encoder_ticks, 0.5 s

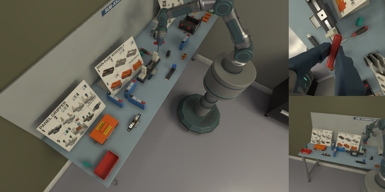R joints -32 37 86 1 57 153, 549 336 263, -1 2 -100, 86 -52 -2, 17. Torso joints 306. Base. Camera -131 1174 1334, 32 -35 -88, -66 -75 6
1678,2468,3024,2063,2694,3787,17,306,0,0,2048

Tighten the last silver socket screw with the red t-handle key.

1669,2480,3001,2061,2717,3062,0,306,0,0,2048
